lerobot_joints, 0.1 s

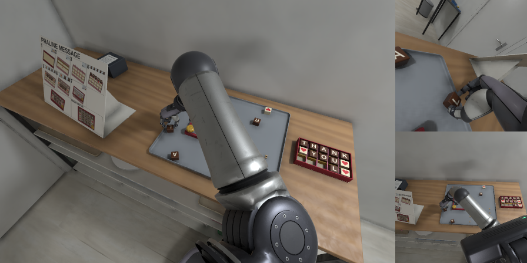R joints 114 20 -25 75 -106 55 52, 532 -331 835, 3 2 -100, 69 72 4, 14, tips 13 20 104, 13 57 105, 6 36 61, -8 34 54. Torso joints 759. Base. Head -46 52. Camera 104 -56 1426, 43 -44 -78, -72 -70 0
{"j1.pos": 114.1, "j2.pos": 20.1, "j3.pos": -25.4, "j4.pos": 75.4, "j5.pos": -105.9, "j6.pos": 55.2, "j7.pos": 51.7, "grip.pos": 18, "thumb_x.pos": 12.8, "thumb_y.pos": 20.0, "thumb_z.pos": 104.3, "index_x.pos": 13.0, "index_y.pos": 57.2, "index_z.pos": 105.3, "middle_x.pos": 5.5, "middle_y.pos": 36.4, "middle_z.pos": 60.7, "ring_x.pos": -7.9, "ring_y.pos": 34.0, "ring_z.pos": 54.0, "t1.pos": 759.4, "forward.pos": 0.0, "left.pos": 0.0, "turn_left.pos": 0.0, "pan.pos": -45.9, "tilt.pos": 51.6}

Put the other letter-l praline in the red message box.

{"j1.pos": 117.5, "j2.pos": 19.0, "j3.pos": -27.2, "j4.pos": 77.7, "j5.pos": -106.8, "j6.pos": 56.2, "j7.pos": 52.8, "grip.pos": 0, "thumb_x.pos": 13.4, "thumb_y.pos": 25.8, "thumb_z.pos": 103.5, "index_x.pos": 13.7, "index_y.pos": 51.7, "index_z.pos": 104.5, "middle_x.pos": 5.5, "middle_y.pos": 36.4, "middle_z.pos": 57.7, "ring_x.pos": -8.0, "ring_y.pos": 34.0, "ring_z.pos": 52.9, "t1.pos": 759.5, "forward.pos": 0.0, "left.pos": 0.0, "turn_left.pos": 0.0, "pan.pos": -45.8, "tilt.pos": 51.6}
